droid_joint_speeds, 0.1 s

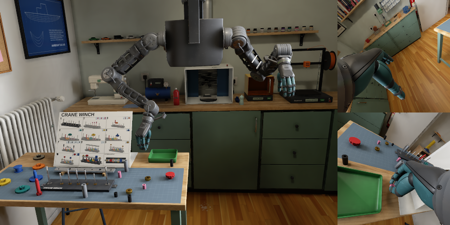R joints 1 58 -59 117 -11 -69 101, 330 -279 69, 0 0 -100, 90 -43 0, 6, tips 16 39 122, 23 59 124, 6 60 124, -10 42 57. L joints -39 28 50 144 56 -81 -1, 303 439 353, 0 0 -100, -100 0 0, 96, tips 15 12 123, 21 -106 124, 4 -106 125, -13 -107 122. Torso joints 568. Base. Camera 1691 -8 660, -96 -9 -28, -8 100 -5

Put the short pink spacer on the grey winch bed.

[0.48, -0.09, 0.00, 0.18, 0.44, -0.35, -0.32, 1.00, 0.000, 0.000, 0.000, 0.000, 0.000, 0.000, 0.000, 0.000, 0.000, 0.000, 0.000, 0.000, 0.00, 0.00, 0.00, 0.00, 0.00, 0.00, 0.00, 0.00, 0.000, 0.000, 0.000, 0.000, 0.000, 0.000, 0.000, 0.000, 0.000, 0.000, 0.000, 0.000, -0.001, 0.000, 0.000, 0.00]
